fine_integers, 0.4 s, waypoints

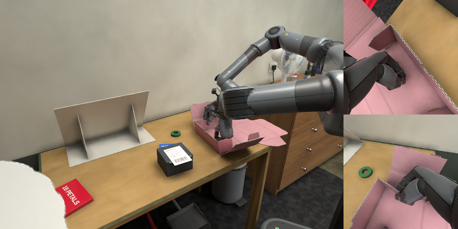R 584 -163 65, 10 52 -85, 70 -64 -31, 4, tips 17 33 124, 24 54 125, 6 53 124, -13 42 57. L 504 -81 25, 44 -41 -80, 59 -54 60, 0, tips 16 -37 123, 24 -49 123, 6 -45 121, -13 -51 121. Base. Camera 292 859 592, 41 -82 -41, -90 -43 -3
58440,-16300,6542,-24565,-9764,-4090,374,1665,3326,12378,2406,5376,12540,560,5325,12443,-1347,4193,5669,50436,-8057,2493,23212,10115,3338,0,1645,-3736,12289,2369,-4905,12281,560,-4511,12089,-1293,-5112,12108,0,0,0

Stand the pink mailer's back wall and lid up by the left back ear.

58470,-17112,10894,-24718,-11481,-2795,2921,1624,2206,12306,2529,6897,12471,560,6898,12432,-1346,3989,6311,50611,-8042,1708,23211,10143,3397,26,1725,-4058,12226,2362,-5242,12416,560,-5253,12439,-1338,-5104,12111,10,0,-3
